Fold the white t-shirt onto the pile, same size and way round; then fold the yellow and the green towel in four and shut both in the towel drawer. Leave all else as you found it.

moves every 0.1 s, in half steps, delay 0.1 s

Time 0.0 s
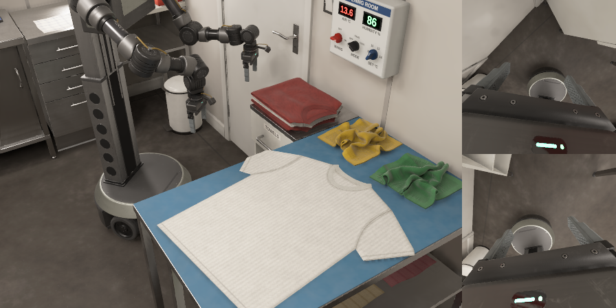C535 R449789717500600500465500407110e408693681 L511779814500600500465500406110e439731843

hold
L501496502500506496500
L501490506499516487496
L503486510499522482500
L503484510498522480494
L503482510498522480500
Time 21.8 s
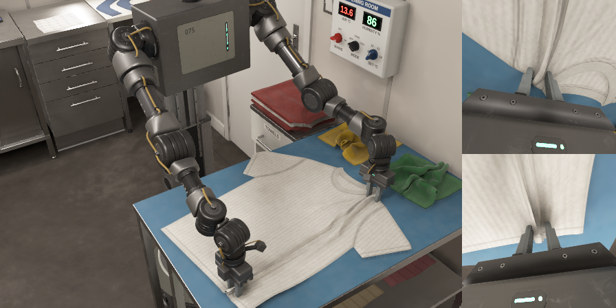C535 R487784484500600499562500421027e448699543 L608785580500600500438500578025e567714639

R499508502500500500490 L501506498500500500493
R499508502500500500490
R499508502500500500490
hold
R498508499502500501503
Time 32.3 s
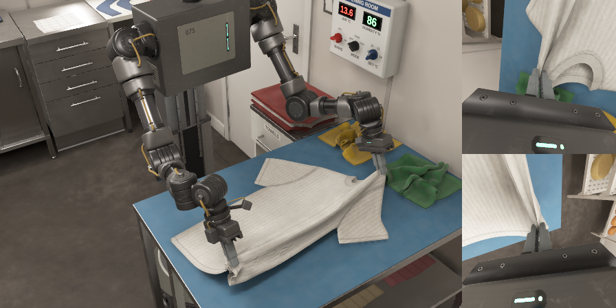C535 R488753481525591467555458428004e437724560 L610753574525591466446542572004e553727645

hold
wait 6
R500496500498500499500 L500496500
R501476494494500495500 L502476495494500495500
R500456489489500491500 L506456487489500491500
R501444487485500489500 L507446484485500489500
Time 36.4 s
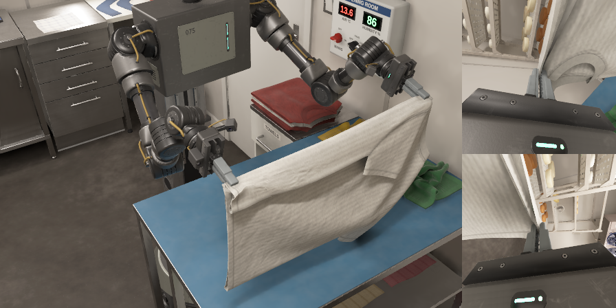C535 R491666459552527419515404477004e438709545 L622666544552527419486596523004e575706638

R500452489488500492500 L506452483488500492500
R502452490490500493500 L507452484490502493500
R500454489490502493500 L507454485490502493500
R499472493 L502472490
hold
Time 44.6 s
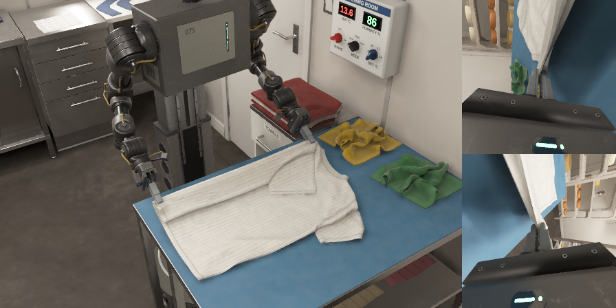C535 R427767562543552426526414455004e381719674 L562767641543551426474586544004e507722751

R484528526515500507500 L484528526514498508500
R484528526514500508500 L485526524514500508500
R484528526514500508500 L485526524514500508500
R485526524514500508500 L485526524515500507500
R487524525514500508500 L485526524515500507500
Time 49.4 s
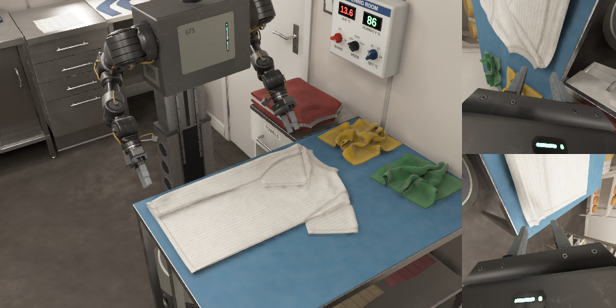C535 R413766587535573441536432437049e372698688 L548766666535573442463568563049e502702767

R500474500 L500472500
R500484500 L500484500498500499500
R501494498498500499500
hold
hold
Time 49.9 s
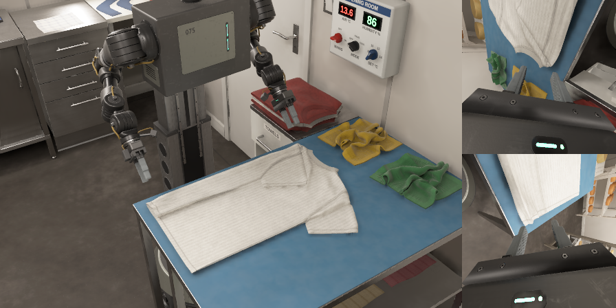C535 R413762587536571439535429439049e372696689 L548761666536571440464570562049e503700768

hold
R512500477502500501500 L510500467502500501500
R526502452505500502500 L521500435504500502500
R534504439507500503500 L527500416504500502500
R532504438506500505500 L529502416505500504500
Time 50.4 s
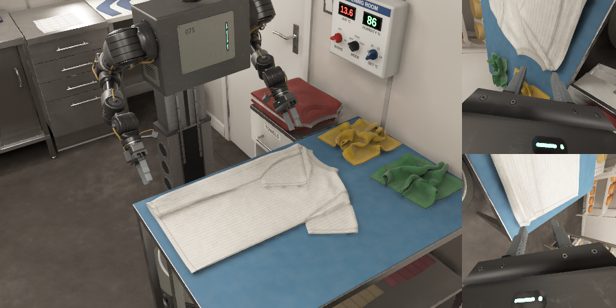C535 R417762581535572441536431437049e370706681 L551761657535572441464569563049e507712760

R531502441505500504500 L526502422505500504500
R531500446505500502500 L525500426505500502500
R531502446505500502500 L523500425504500502500
R529504445505500504500 L521500424504500502500
R529506445505500504500 L521500424505500504500
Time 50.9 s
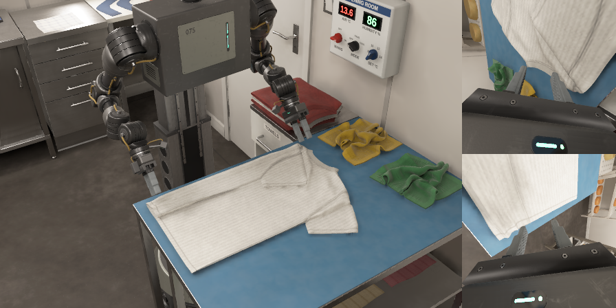C535 R424762568533576444538435434049e368720664 L557762639534575443462566565049e520727744

R530504448507500503500 L522500427505502504503
R529504456505500502500 L520502437
R524504462505500502500 L514502445503500503500e656470436
R518504469 L507500450e686444423
R517502468504500502500 L513502457504500502500e674434405
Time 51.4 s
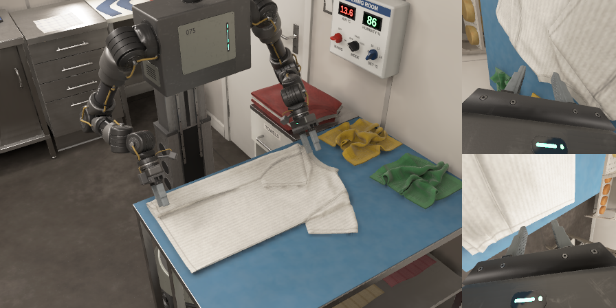C535 R432764554530580448540440431049e360730632 L563761619532578446460563567052e562727722

R520504470504498502500e450484368 L513508462e625448394
R518504471504498502497e448466347 L515508463503502503500e575466396
R521506468505498502500e455446307 L513508456505502504500e537490398
R525506465505500502497e480424267 L513504447505500504500e514502401
R527508468508498501500e516418270 L513504447506500505500e511498406
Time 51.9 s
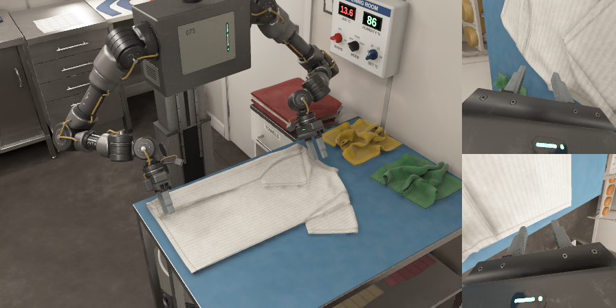C535 R438764545529582450542442430046e350721588 L566762607531580448460561569052e580720696

R516512470511500505500e541422308 L512508453510500507500e517490413
R504510471510500507500e550442365 L511508461510500507500e518478425
R505508474512500508500e554466408 L510506463510500507500e520472430
R515512472515500507500e561478427 L511508452512500508500e525464421
R522516462516500509500e562480436 L513512438516500509500e522454411
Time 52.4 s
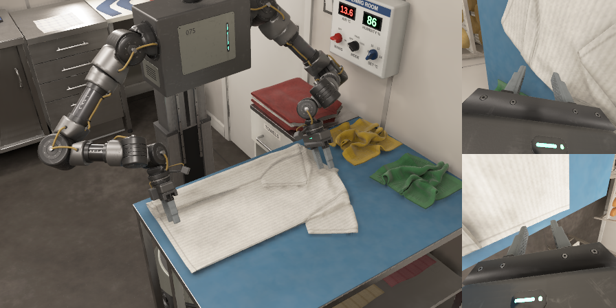C535 R441766538526586456543449426046e359709557 L569763596527584454457554573052e584716679

R525520454517500510500e558480445 L516518430517500510500e513458414
R527520455517500510500e552480453 L517520429517500510500
R525520459517500510500e549480459 L514520434516502509500
R524518462516500509500e548480462 L512520440516502509500
R525518465516500509500e547480464 L511522441516500509500
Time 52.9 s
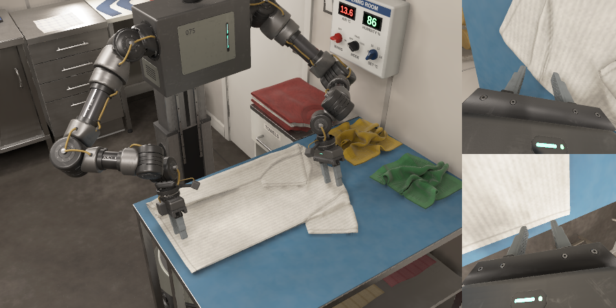C535 R448771526517594470547466419046e376702542 L574768577518593468453537580052e584707653

R522520466516500509500e548480467 L511522441516500509500
R519520467516500509500e546480470 L513522447516500509500
R518518471516500509500e547480473 L512522455516500509500
R516516474516500507500e546478475 L510520463516500507500
R514514478516500507500e546480477 L507518470516498507500
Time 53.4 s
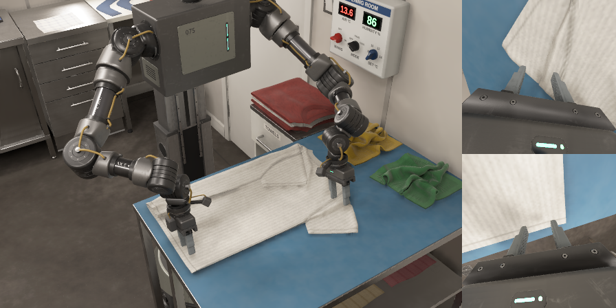C535 R453777517509598484549482415046e389697534 L576774563510598482451520585052e576700634

R511512481512500508500e539484482 L507516475512498508500
R510512483508500506500e536490488 L508516477508500506500
R510512483506500505500e531490490 L509516480507500503500
R509512484505500502500e531490490 L512512479507500503500
R508510488505500502500e527492493 L518506471504498502500e440456434
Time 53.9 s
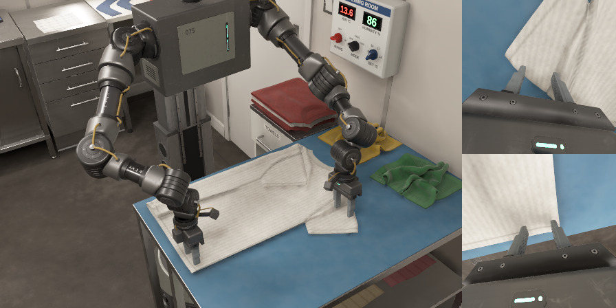C535 R456780512503600494550493414046e398694530 L578779557504600492450509586052e565691618

R507510490507500503500e529492493 L506512483505500502500e437458441
R505510489506500505500e529492493 L491524496509502504500e470496480
R505508494505500504500e527492494 L495520506511500505500e504534520
R503504497504500502500 L506510511507498503500e513536525
R504500500502500501500 Le509518515
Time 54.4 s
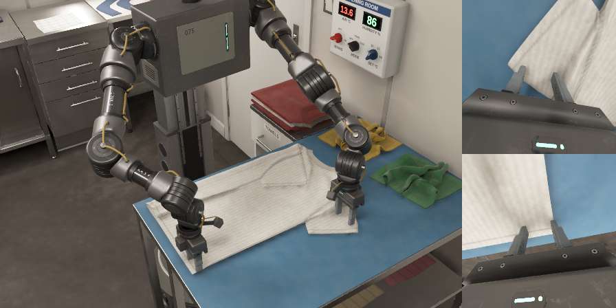C535 R457783509500600499550499414046e404692529 L578782553500600498450502587052e558689612

L502500501500500500500
hold
hold
hold
L501502503
